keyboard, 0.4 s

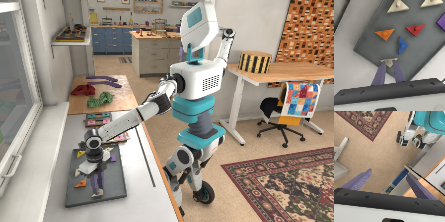R 181 406 1807, 0 100 0, -70 0 -72, 128. L -262 750 728, 0 100 0, 48 0 88, 25. Base. Camera 786, 2 44 90, 100 -5 0

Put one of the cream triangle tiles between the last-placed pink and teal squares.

L> f6
